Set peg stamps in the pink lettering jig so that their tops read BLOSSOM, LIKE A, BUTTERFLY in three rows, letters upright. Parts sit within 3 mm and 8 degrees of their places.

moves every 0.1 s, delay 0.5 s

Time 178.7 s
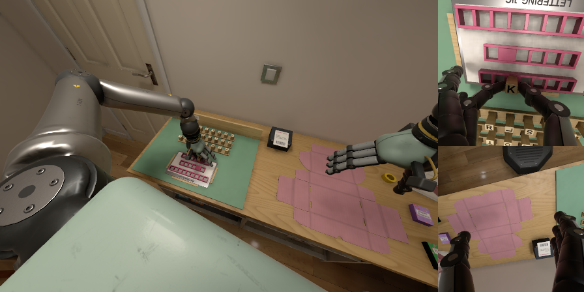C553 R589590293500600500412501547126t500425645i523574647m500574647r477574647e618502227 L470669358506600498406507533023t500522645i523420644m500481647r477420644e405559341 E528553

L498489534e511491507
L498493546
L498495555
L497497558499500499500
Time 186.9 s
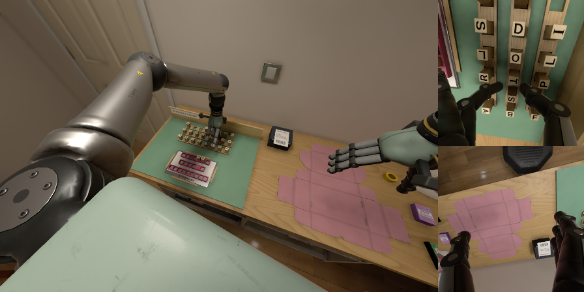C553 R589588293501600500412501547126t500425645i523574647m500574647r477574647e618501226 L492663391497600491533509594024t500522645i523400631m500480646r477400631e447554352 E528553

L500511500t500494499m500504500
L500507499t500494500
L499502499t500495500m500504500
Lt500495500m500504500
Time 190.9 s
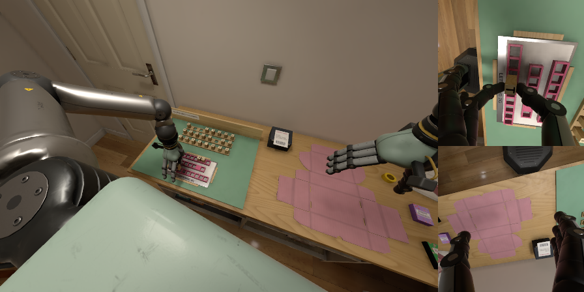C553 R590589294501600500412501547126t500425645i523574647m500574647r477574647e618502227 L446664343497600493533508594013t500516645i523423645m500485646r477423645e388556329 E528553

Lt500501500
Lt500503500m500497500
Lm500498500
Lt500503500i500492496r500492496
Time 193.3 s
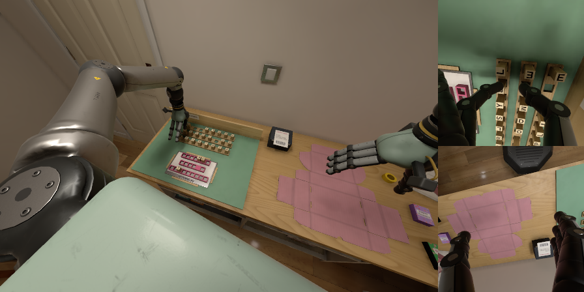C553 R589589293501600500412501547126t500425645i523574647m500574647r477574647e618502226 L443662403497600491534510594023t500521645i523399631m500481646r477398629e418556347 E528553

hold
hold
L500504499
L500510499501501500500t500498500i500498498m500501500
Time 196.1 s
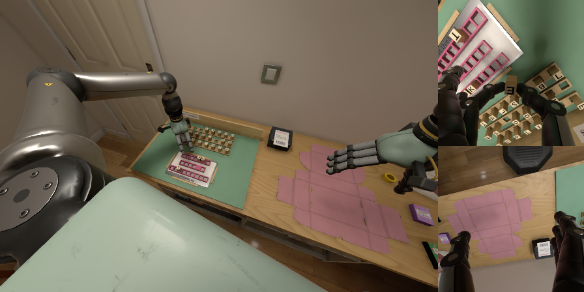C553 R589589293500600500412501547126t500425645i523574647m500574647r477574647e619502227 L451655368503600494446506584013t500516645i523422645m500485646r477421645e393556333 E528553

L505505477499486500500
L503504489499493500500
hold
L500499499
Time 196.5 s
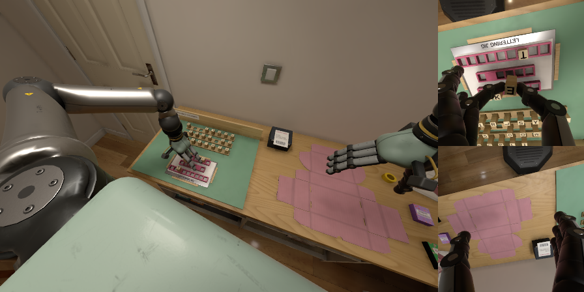C553 R589589294500600500412501547126t500425645i523574647m500574647r477574647e618502227 L456656344506600497411507546013t500516645i523422645m500485646r477421645e386558327 E528553

hold
L499500498
L499509498501500500500e503499503
L498518498
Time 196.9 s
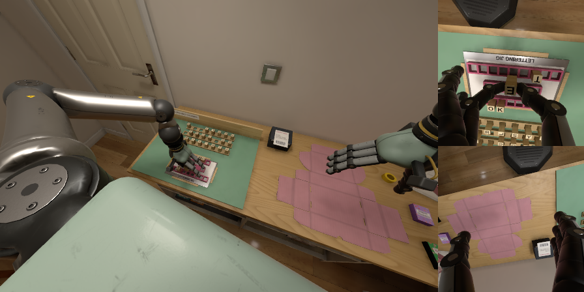C553 R589589294500600499412501547126t500425645i523574647m500574647r477574647e618502227 L457658338506600497406507534013t500516645i523422645m500485646r477421645e386559327 E528553

L499520499
L500519499t500493498i500501500m500510497
L500514499t500498499i500501500m500503499
L500508499t500501500i500499500m500500499
Li500499500m500500499
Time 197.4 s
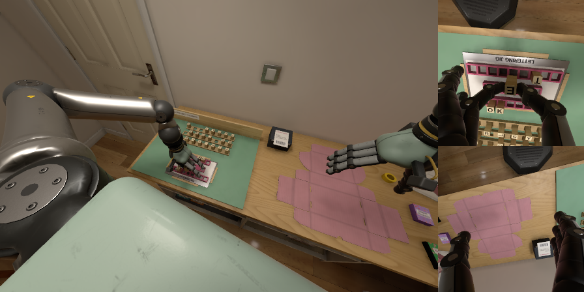C553 R589589294501600500412501547126t500425645i523574647m500574647r477574647e618502227 L457661338506600498406506534013t500516645i523422645m500485646r477421645e387559328 E528553

Lt500501500m500499500
Lt500501500
Lt500503500m500497500
Lt500504500m500497500
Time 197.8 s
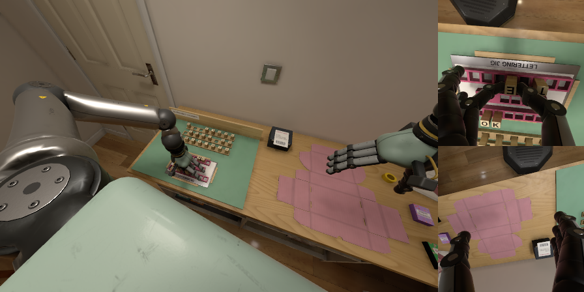C553 R589589294500600500412501547126t500425645i523574647m500574647r477574647e618502227 L457668338506600497406507534014t500516645i523423645m500484647r477421645e388561329 E528553

Li500495497r500494497
L500498499i500486492r500487492
L500491498i500483490r500486492
L501484500i500485490r500487491
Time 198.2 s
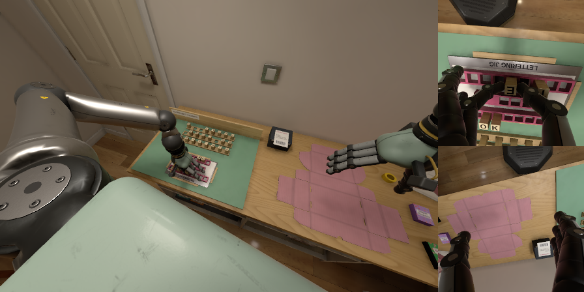C553 R589589294501600500412501547126t500425645i523574647m500574647r477574647e618502227 L457669338506600498406507534017t500518645i523421645m500483647r477421645e388562329 E528553

L506482506i500490493r500489491
L513485514i500493494r500493494
L522489525r500491493
L528492534500500500500i500498498r500493494
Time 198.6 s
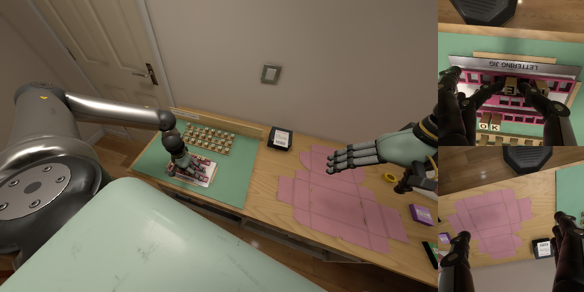C553 R589589294500600500412501547126t500425645i523574647m500574647r477574647e618502227 L457668338506600497406507534023t500522645i523413640m500480647r477413641e388561328 E528553

L534494541i500498499r500497497e536496526
L536495544500500499500r500499499e542496527
L537496544e542498523
L537497544e546500522
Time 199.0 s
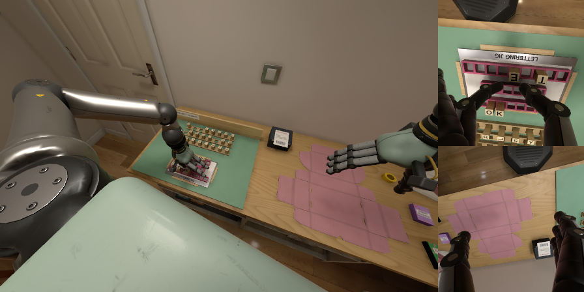C553 R590589294501600500412501547126t500425645i523574647m500574647r477574647e619502227 L460662342506600498406507534024t500522645i523400631m500480647r477404635e390560330 E528553

L536499544e548500519
L536500545
L537501545
L536502543500500499500
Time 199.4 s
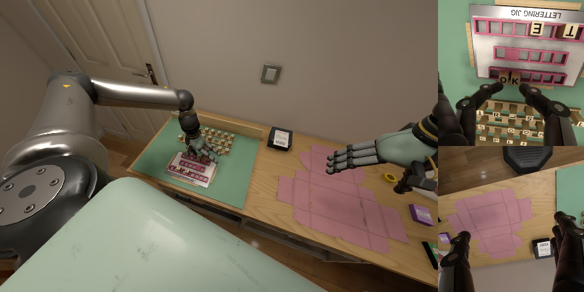C553 R589589294501600499412501547126t500425645i523574647m500574647r477574647e618501227 L475660361507600497406508534024t500522645i523397629m500480647r477398629e409558343 E528553

L533503540
L527504534
L519506524
L511507515
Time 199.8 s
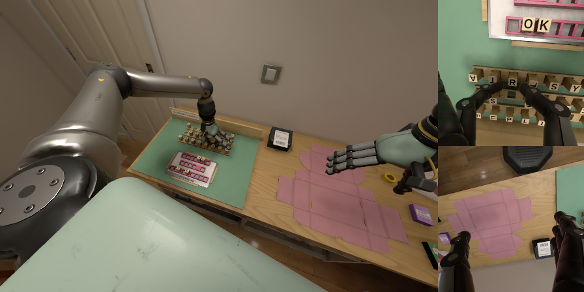C553 R589590293501600500412501547126t500425645i523574647m500574647r477574647e618502227 L489660379507600497406508534024t500522645i523397629m500480647r477398629e424559349 E528553

L505508508
L501508502
L498505499
hold
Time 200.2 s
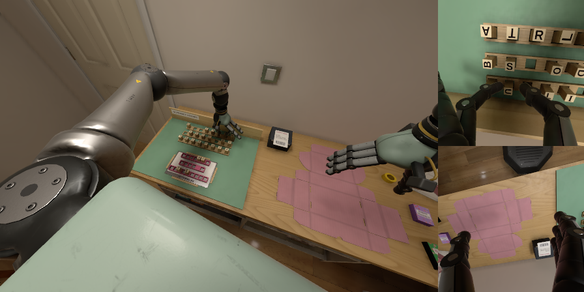C553 R589590293501600500412501547126t500425645i523574647m500574647r477574647e618502226 L505662398508600496406509534024t500522645i523397629m500480647r477398629e452563351 E528553

hold
hold
L499505499
L499511500t500497500m500502500
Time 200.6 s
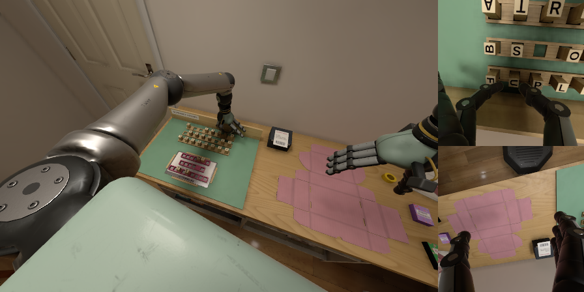C553 R589590293500600500412501547126t500425645i523574647m500574647r477574647e618502226 L507666401508600496406509534024t500522645i523397629m500480647r477398629e457565351 E528553

L499511499t500494500m500505500
L499507499
L499503499t500494500m500505500
Lt500499500m500501500
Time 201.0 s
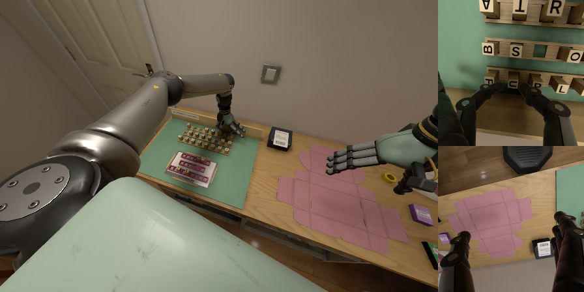C553 R589590293500600500412501547126t500425645i523574647m500574647r477574647e618502226 L507666401508600496406509534024t500522645i523397629m500480647r477398629e457565351 E528553

Lt500496498i500501501m500506498r500501501
Lt500493497i500504503m500511496r500505504
Lt500491496i500506505m500514494r500506505
L499498498i500506505r500506505
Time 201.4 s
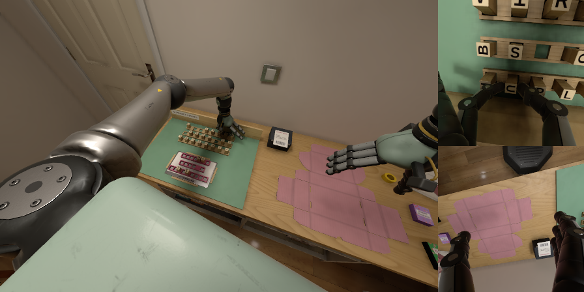C553 R589590293500600500412501547126t500425645i523574647m500574647r477574647e618502226 L507671401508600496406509534016t500517645i523397629m500484647r477398629e459568350 E528553

L499492498t500491497i500506505r500506505
L499485499i500506505r500506505
L499477498i500507505m500513495r500507505
L498471497e493480502
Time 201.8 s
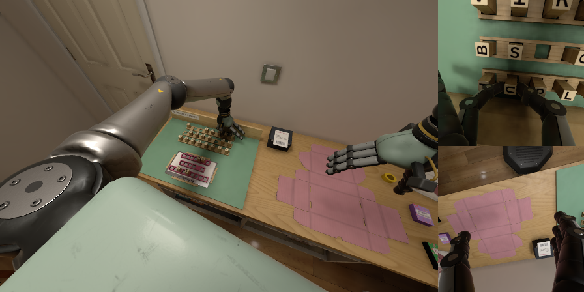C553 R589590293500600500412501547126t500425645i523574647m500574647r477574647e618502226 L507671401508600496406509534013t500516645i523400632m500485647r477400632e459568350 E528553

L492476492500504500500e486482503
L485484486500510500500i500503502r500503502
L475490479500516500500
L467492472500521500500
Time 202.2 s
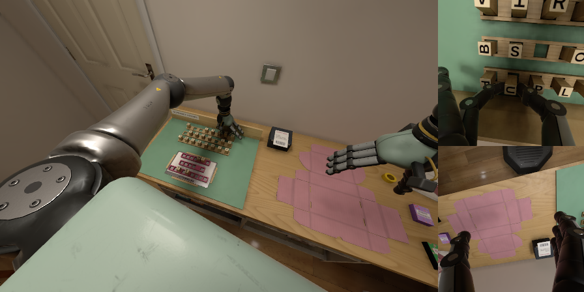C553 R589590293500600500412501547126t500425645i523574647m500574647r477574647e618502226 L507667401508600496406509534013t500516645i523407637m500485646r477407637e456565351 E528553

L461493467500525500500
L459494465500527501500
L458496463500528501500
L458496462499529501500e457490489
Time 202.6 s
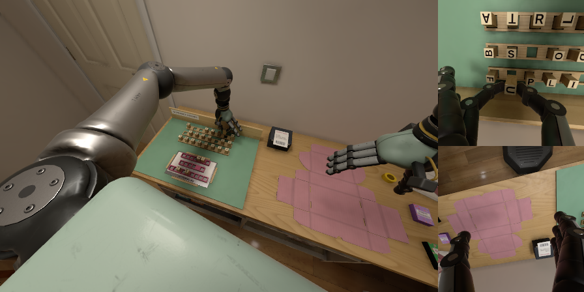C553 R589590293500600500412500547126t500425645i523574647m500574647r477574647e618502226 L502658397508600496410509543013t500516645i523412640m500485646r477412641e444557352 E528553

L457497462499529500500e460491485
L458498464500528500500
L458500463500528501500
L458500463500528501500
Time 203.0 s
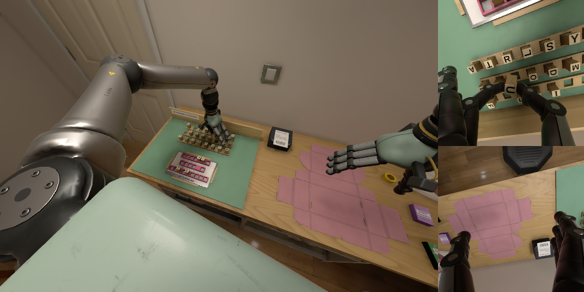C553 R589589293500600500412501547126t500425645i523574647m500574647r477574647e618502226 L488656385506600495429508570013t500516645i523413641m500485646r477413641e428554350 E528553

L458502463500528500500
L459502464500528500500
L464503468500525501500
L470504472500521501500
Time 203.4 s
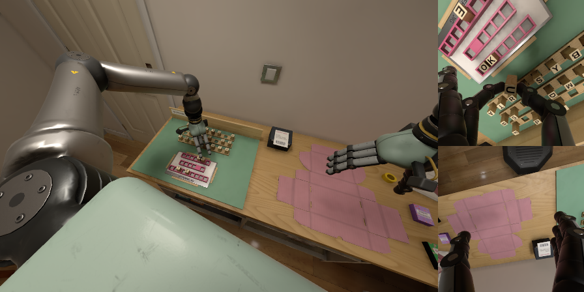C553 R589589293500600500412501547126t500425645i523574647m500574647r477574647e618502226 L467654367502600493471507595013t500516645i523413641m500485646r477413641e404551340 E528553

L478505479499515500500
L486506487499510500500
L493504493
hold
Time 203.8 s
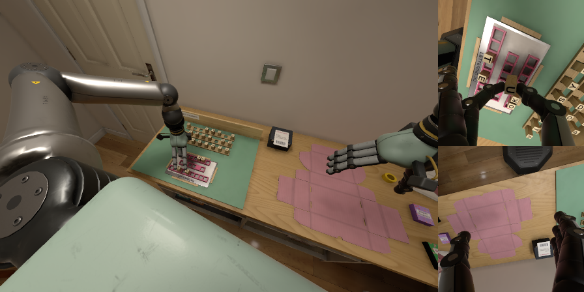C553 R589589294500600500412501547126t500425645i523574647m500574647r477574647e619502227 L449655352499600494513507599013t500516645i523413641m500485646r477413641e387554328 E528553

L500499499500500500500
hold
hold
L500508499
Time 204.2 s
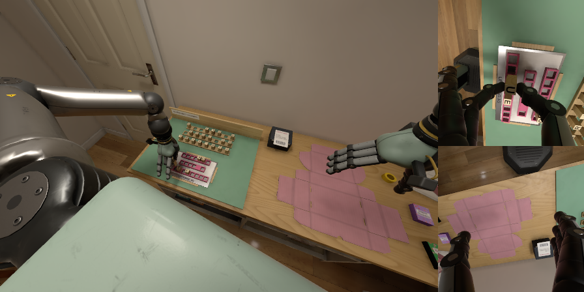C553 R590589294501600500412501547126t500425645i523574647m500574647r477574647e619502227 L441657345498600493532507594013t500516645i523413641m500485646r477413641e382556322 E528553

L501518500499499501500
L500521500
L500519500500500500500t500493498m500510497
L500514499t500498499m500503499
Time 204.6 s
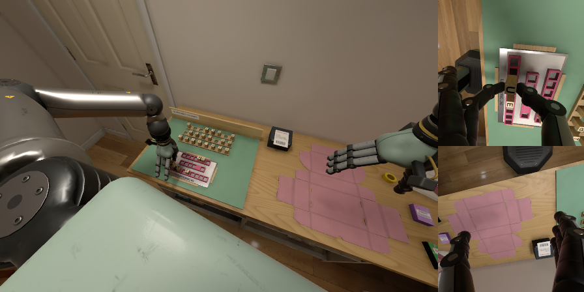C553 R589589294501600500412501547126t500425645i523574647m500574647r477574647e618502227 L440658344498600493533507594013t500516645i523413641m500485646r477413641e381556322 E528553

L500508498t500501500m500499500
hold
Lt500501500
Lt500501500m500499500
